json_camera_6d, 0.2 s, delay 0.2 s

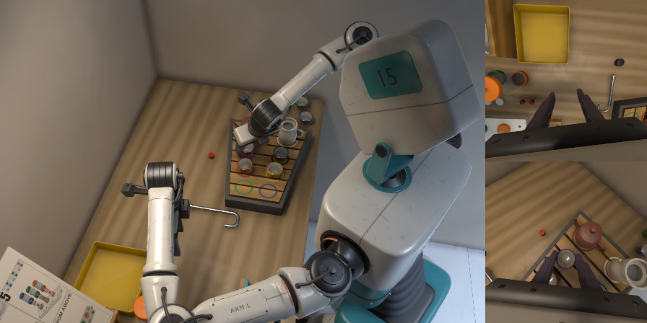R 12 -44 1427, -19 30 94, 88 -37 30, 47. L -163 194 1157, 1 63 78, 2 -78 63, 56. Base. Camera 1159, -1 -63 -78
{"right": {"position": [0.012, -0.044, 1.427], "rotation": [-0.432, -0.882, 0.190, 0.881, -0.368, 0.297], "gripper": 0.047}, "left": {"position": [-0.163, 0.194, 1.157], "rotation": [-1.000, -0.012, 0.020, 0.022, -0.778, 0.628], "gripper": 0.056}, "base": [0.000, 0.000, 0.000]}

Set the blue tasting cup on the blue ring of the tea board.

{"right": {"position": [0.012, -0.049, 1.420], "rotation": [-0.433, -0.881, 0.189, 0.881, -0.369, 0.297], "gripper": 0.061}, "left": {"position": [-0.163, 0.194, 1.157], "rotation": [-1.000, -0.012, 0.021, 0.023, -0.778, 0.627], "gripper": 0.056}, "base": [0.000, 0.000, 0.000]}
